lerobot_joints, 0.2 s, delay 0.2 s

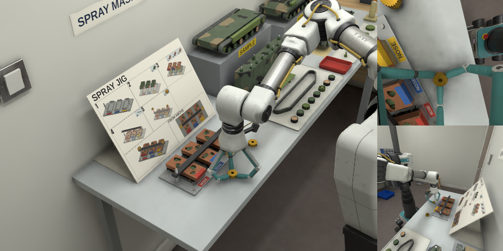R joints 102 26 -113 127 83 -71 -38, 440 1 782, 0 0 -100, -76 65 0, 25, tips 0 -19 167, 17 10 166, -16 9 167. Torso joints 279. Base. Camera -201 721 1745, 60 -52 -61, -69 -72 -5
{"j1.pos": 102.3, "j2.pos": 25.9, "j3.pos": -112.9, "j4.pos": 127.3, "j5.pos": 82.5, "j6.pos": -70.6, "j7.pos": -37.9, "grip.pos": 14, "thumb_x.pos": 0.0, "thumb_y.pos": -18.6, "thumb_z.pos": 166.5, "index_x.pos": 16.6, "index_y.pos": 9.7, "index_z.pos": 166.4, "middle_x.pos": -16.5, "middle_y.pos": 9.4, "middle_z.pos": 166.6, "t1.pos": 279.1, "forward.pos": 0.0, "left.pos": 0.0, "turn_left.pos": 0.0}

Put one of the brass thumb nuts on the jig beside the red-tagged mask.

{"j1.pos": 103.9, "j2.pos": 25.4, "j3.pos": -111.2, "j4.pos": 126.8, "j5.pos": 85.5, "j6.pos": -71.4, "j7.pos": -43.2, "grip.pos": 6, "thumb_x.pos": 0.0, "thumb_y.pos": -12.6, "thumb_z.pos": 164.5, "index_x.pos": 9.7, "index_y.pos": 5.8, "index_z.pos": 163.5, "middle_x.pos": -9.8, "middle_y.pos": 5.6, "middle_z.pos": 163.7, "t1.pos": 279.1, "forward.pos": -0.1, "left.pos": 0.1, "turn_left.pos": 0.0}
